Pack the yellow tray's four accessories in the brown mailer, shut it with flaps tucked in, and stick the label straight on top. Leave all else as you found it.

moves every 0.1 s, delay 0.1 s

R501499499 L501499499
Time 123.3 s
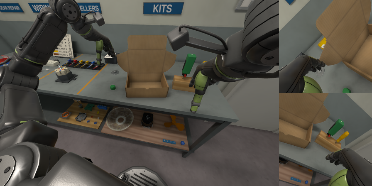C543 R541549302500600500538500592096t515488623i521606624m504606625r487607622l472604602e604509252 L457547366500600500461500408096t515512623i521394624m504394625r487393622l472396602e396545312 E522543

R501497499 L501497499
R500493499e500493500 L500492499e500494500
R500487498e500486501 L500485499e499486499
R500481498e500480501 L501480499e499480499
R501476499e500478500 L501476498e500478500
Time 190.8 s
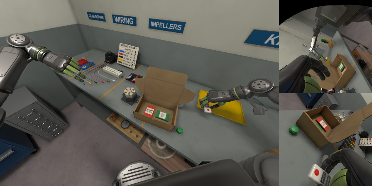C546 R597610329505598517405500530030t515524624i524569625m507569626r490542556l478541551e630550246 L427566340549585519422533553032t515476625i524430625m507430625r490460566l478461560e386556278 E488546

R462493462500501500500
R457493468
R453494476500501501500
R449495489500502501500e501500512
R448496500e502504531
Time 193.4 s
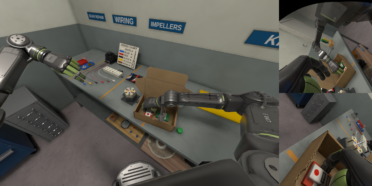C546 R514631336507599516408500540030t515524624i524569625m507569625r490542556l478541551e605568300 L427567340549585519422533553032t515476625i524430625m507430625r490460566l478461560e387556278 E488546

R501499499
hold
R501499500
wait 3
R500500499t501507499i499497499m500496499
R500501499t500501500i500499500m500499500
Rt500498500i500502500m500502500
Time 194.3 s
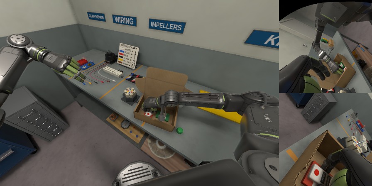C546 R514631337506599516408500540031t515523624i524569625m507569625r490542556l478541551e605568300 L427567340549585519422533553032t515476625i524430625m507430625r490460566l478461560e387556278 E488546

R500498499t500496500i500505500m500505500
R501489499t500490500i500512500m500511500r500499502l500499501
R500476499t500488500i500514500m500513500r500497503l501497503e502487502
R500462499t500492500i500509500m500509500r500499506l501498505e501481503
R503454498r500499504e504478500
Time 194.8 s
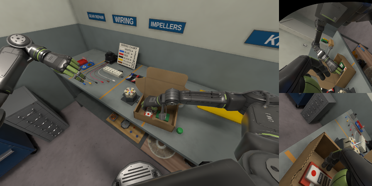C546 R514624336507599516408500540054t515512625i524581625m507582626r490540558l478539553e606563300 L427566340549585519422533553032t515476625i524430625m507430625r490460566l478461560e387556277 E488546

R515456494500502500500r500500503
R528465490500505500500r500500502l500501503
R541479486500507501500m500499500r500500502
R548492483499508501500r500500502l500500503
R551499481499508501500r500500502
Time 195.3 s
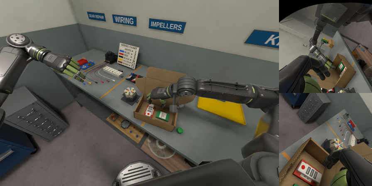C546 R525607333507598516411499545058t515511625i524583625m507583626r490540563l478540557e616556290 L427566340549585519422533553032t515476625i524430625m507430625r490460566l478461560e387556278 E488546

R551500482499508501500r500500502
R550500482499508500500r500500502
R550499482499509500500
R550499482500509501500
R550499482500508501500e505489437
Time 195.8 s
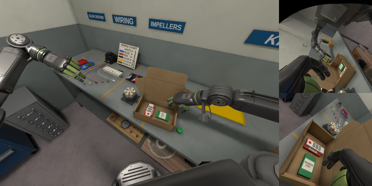C546 R555607322507599513420498560057t515511625i524583625m507583626r490540566l478539559e630548251 L427566340549585519422533553032t515476625i524430625m507430625r490460566l478461560e386556278 E488546

R551499482499508500500
R551499483499509500500
R551500484499509501500
R551499487499510501500e491496458
R552500494499512501500e492501471
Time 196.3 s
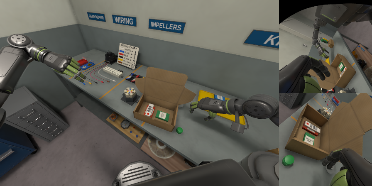C546 R583608314507599511431497573057t515510625i524583625m507583626r490540566l478539559e626544223 L427567340549585519422533553032t515476625i524430625m507430625r490460566l478461560e387556278 E488546

R552501502500514501500e495502483
R549501512499516501500
R545501521499518501500
R539503527499518501500
R534502531500518501500
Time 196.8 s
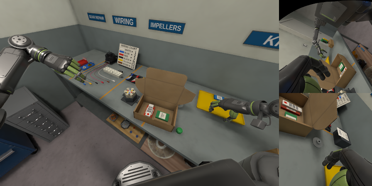C546 R608609318507599508452496588057t515511625i524583625m507583626r490540566l478539559e626545221 L427567341549585519422533553032t515476625i524430625m507430625r490460566l478461560e386557278 E488546

R531502533500519501500
R529502533499519501500
R529501533499518501500e505507531
R529501533500518501500
R529501534500519501500
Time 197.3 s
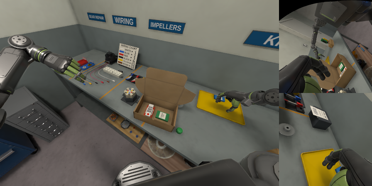C546 R627611337505600503488497599057t515511625i524583625m507583626r490540566l478539559e629547239 L427567340549585519422533553032t515476625i524430625m507430625r490460566l478461560e386556278 E488546

R529502533500519501500
R528502534500518501500
R529501534500518501500
R529501534500519501500
R529503534500519501500
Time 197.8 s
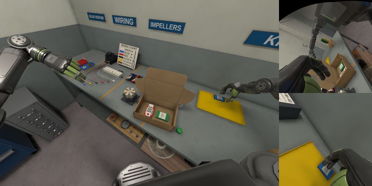C546 R642612353502600501519498598057t515511625i524583625m507583626r490540566l478539559e629549255 L427567340549585519422533553032t515476625i524430625m507430625r490460566l478461560e386556278 E488546

R528510532500517501500
R524516528500514500500
R514519517500509500500
R505518506
R500511500500501499500
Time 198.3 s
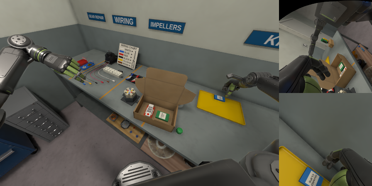C546 R655620368499600500546501589057t515511625i524583625m507583626r490540566l478539559e623556275 L427567340549585519422533553032t515476625i524430625m507430625r490460566l478461560e386556277 E488546

hold
hold
hold
hold
hold
hold
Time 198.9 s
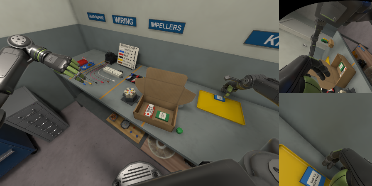C546 R655623369500600500546500589057t515511625i524583625m507583626r490540566l478539559e623556276 L427567340549585519422533553032t515476625i524430625m507430625r490460566l478461560e386556277 E488546

R498498499
hold
hold
hold
R499504498
R499512498
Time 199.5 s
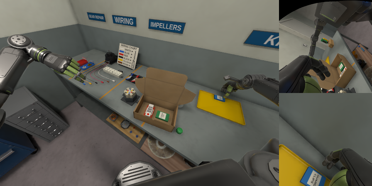C546 R655623369500600500546500589057t515511625i524583625m507583626r490540566l478539559e623556276 L427567340549585519422533553032t515476625i524430625m507430625r490460566l478461560e386556278 E488546

R499517498
R498518499
R498515499
R499510498
R498504495
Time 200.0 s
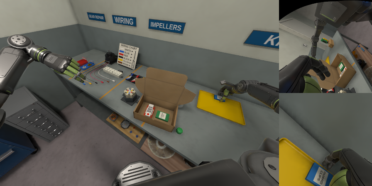C546 R655632369500600500546500589057t515511625i524583625m507583626r490540566l478539559e622559278 L427567340549585519422533553032t515476625i524430625m507430625r490460566l478461560e386556277 E488546

R496500492
R495498491
R495498491
R495498491m499499499
R495499492
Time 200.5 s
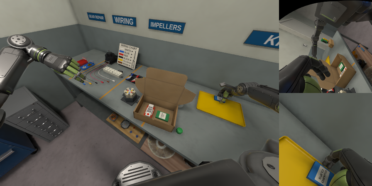C546 R653633365500600500546500589058t515511625i524583625m507583626r490540566l478539559e624557274 L427567340549585519422533553032t515476625i524430625m507430625r490460566l478461560e386556278 E488546

R498499496
R500500501
R501502502
R500504501m501501501
R499504499500500500500m501503502
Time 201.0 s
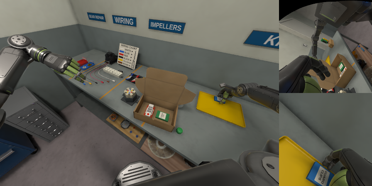C546 R653633365500600500547500589056t515511625i524582625m506580624r490540566l478539559e624558274 L427567340549585519422533553032t515476625i524430625m507430625r490460566l478461560e386556278 E488546

hold
Rm501505502
hold
R499502499t500495500i500506500m501512502
R499493499t500484500i500515500m500526501
R499484499499501501500t500484500m500530500
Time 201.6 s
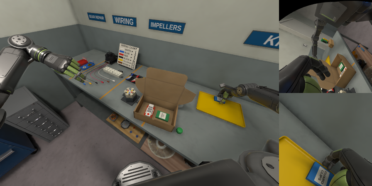C546 R653633365501600501547499588061t515508625i524586625m507584625r490540566l478539559e624557274 L427567340549585519422533553032t515476625i524430625m507430625r490460566l478461560e387556278 E488546

R499480499501506501500i500511500m500514499
R498483498502513500500m500499500
R499489497502517500500m500493500
R499495498502518501500
R499499499502518501500
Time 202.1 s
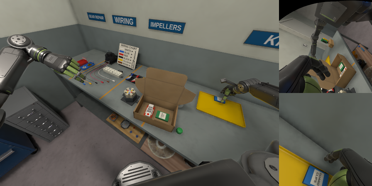C546 R653626365500600502563498577092t515494625i524600626m507601625r490540566l478539559e625555272 L427567340549585519422533553032t515476625i524430625m507430625r490460566l478461560e386556278 E488546

R499499500503518500500m500499500
R500498499503518500500
R500498498503518500500
R499498498502518500500
R498498499502518501500
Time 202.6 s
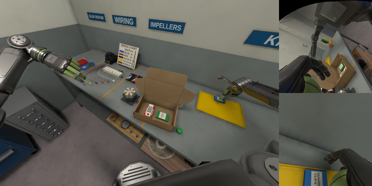C546 R653626364500600507585496552091t515494625i524600626m507600625r490540566l478539559e623557275 L427567340549585519422533553032t515476625i524430625m507430625r490460566l478461560e386556278 E488546

R499498499503518501500
R500499498503518500500
R499499499502517500500
R499498499502517501500
R499498499502518501500
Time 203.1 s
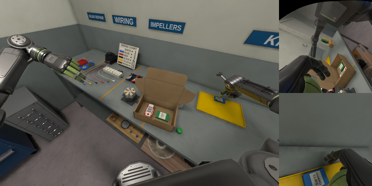C546 R653627365502599511598496521091t515494625i524600626m507600625r490540566l478539559e621559280 L427567340549585519422533553032t515476625i524430625m507430625r490460566l478461560e386556278 E488546

R499498498502518500500
R498498499502518500500
R499498498503518500500e492501516
R499498499503518501500
R499497499502518501500
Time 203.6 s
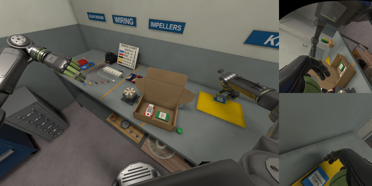C546 R653626364505599515599497486091t515494625i524600626m507600625r490540566l478539559e617559287 L427566340549585519422533553032t515476625i524430625m507430625r490460566l478461560e386556277 E488546

R499498498502518500500
R499499499502517500500
R499499499502515500500
R499499499502513500500
R499498498501508500500
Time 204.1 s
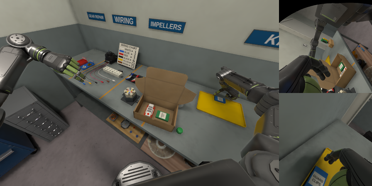C546 R653626364509598516590499456091t515494625i524600626m507600625r490540566l478539559e612561294 L427566340549585519422533553032t515476625i524430625m507430625r490460566l478461560e386556277 E488546

hold
hold
hold
R499508500500498500500
R498517500501497500500
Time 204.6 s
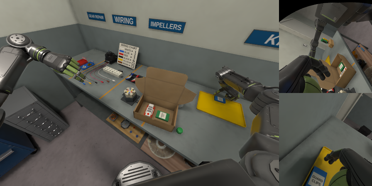C546 R653627364509598516588500453091t515494625i524600626m507600625r490540566l478539559e611562295 L427566340549585519422533553032t515476625i524430625m507430625r490460566l478461560e386556278 E488546

R498518499
R499514499500499500500
R499507499
hold
hold
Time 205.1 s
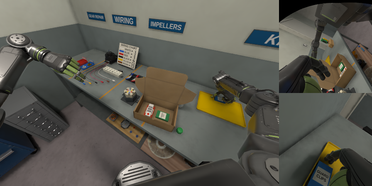C546 R653634365509598517589500455091t515494625i524600626m507600625r490540566l478539559e610565295 L427566340549585519422533553032t515476625i524430625m507430625r490460566l478461560e386556278 E488546

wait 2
R500499499t500504500i500496500m500494500
hold
R499499499t500504500i500496500
Rt500503500i500496500m500495501
Rt500504500i500496500m500495500
Ri500496500m500495500
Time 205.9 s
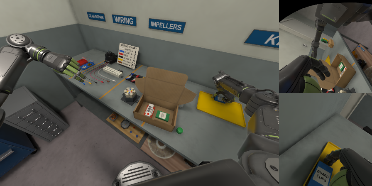C546 R653634365509598517589500455079t515499625i524594626m507592625r490540566l478539559e610565295 L427566340549585519422533553032t515476625i524430625m507430625r490460566l478461560e386556277 E488546

Rt500503500i500496500m500495500
Rt500503500i500496500m500495500
Rt500503500i500496500m500495500
Rt500503500i500496500m500495500
Rt500498500i500496500m499500500
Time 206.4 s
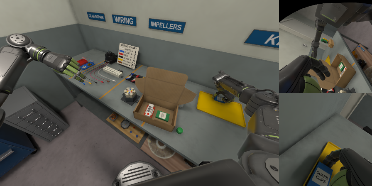C546 R653634365509598517589500455068t515503625i524587626m506585626r490540566l478539559e609565295 L427566340549585519422533553032t515476625i524430625m507430625r490460566l478461560e386556277 E488546

Ri500496500m500501500
Ri500496500
R499497499t500503500i499500500m500498500
R499492499t500508500i500499500m500495499r500500498l501500499
R499486498t500513500i499497500m500493499r500500497l501500497
R499479498i500494500
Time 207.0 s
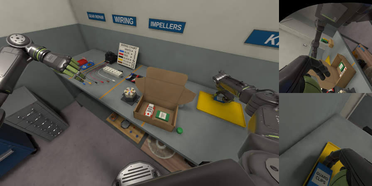C546 R653632365509598517589500455066t515503625i524585626m506584625r490540565l479539559e610564295 L427566340549585519422533553032t515476625i524430625m507430625r490460566l478461560e386556277 E488546

R500476498t500511500i500493499m500493499r500500497
R499479499t501511500i500492499r500500497l501500498
R499485499m500493499l501501498
R499491499t501512500i499494500r500500497l500501498
Rl500500498
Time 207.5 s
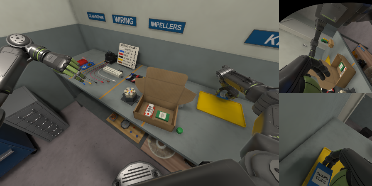C546 R653623365509598517589500455064t515504624i524583625m506583625r490540561l479540555e612561293 L427566340549585519422533553032t515476625i524430625m507430625r490460566l478461560e386556278 E488546

Rr500501497l500500498
hold
R498498498500499500500
R493494494500493500500t500512500i500494500r499501498l500501499
R486490489500487500500
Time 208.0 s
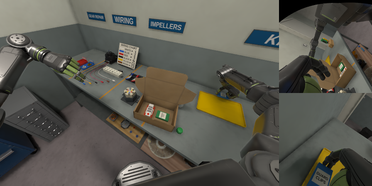C546 R652623364508598517590500456064t515504624i523583625m506583625r490541558l479540553e614560290 L427566340549585519422533553032t515476625i524430625m507430625r490460566l478461560e386556277 E488546

R482489485500483500500
R479489484500481500500r500502499l500501499
R477490483500481500500
R475492484499481500500
R475495483499481500500
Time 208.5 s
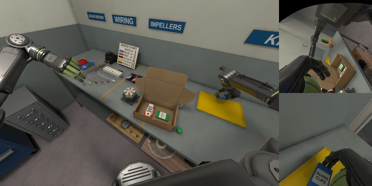C546 R642618357503598519599499488064t515504624i524583625m506583625r490543556l478542551e624555274 L427566340549585519422533553032t515476625i524430625m507430625r490460566l478461560e386556278 E488546

R476496483500481500500
R476496483500481500500
R477496483499481500500
R478496484499480500500
R478496485500480501500
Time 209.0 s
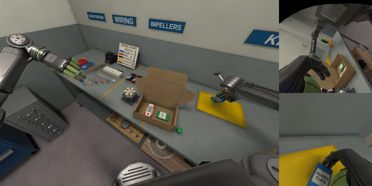C546 R629616348498598518597498524064t515504624i524583625m506583625r490543556l478542551e628551261 L427566340549585519422533553032t515476625i524430625m507430625r490460566l478461560e386556278 E488546

R478496485500481501500
R479496485499481500500e503496479
R479496485499481500500e503498479
R480496486500481500500
R480496486500480500500
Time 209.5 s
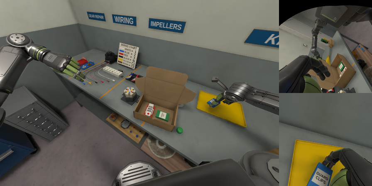C546 R617614341492599515582498557064t515504624i524583625m506583625r490543556l478542551e630548249 L427566340549585519422533553032t515476625i524430625m507430625r490460566l478461560e386556278 E488546

R480497485499480500500
R480496486500481500500
R480496486500481500500
R480496486500481500500
R479496486500481500500
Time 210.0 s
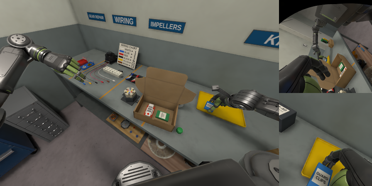C546 R606613334488599511556498583064t515504624i524583625m506583625r490543556l478542551e629544239 L427566340549585519422533553032t515476625i524430625m507430625r490460566l478461560e386556278 E488546

R479497486499481500500
R480496486499481500500
R480496486500480500500e498495488
R479496486500481500500
R478496485500481501500
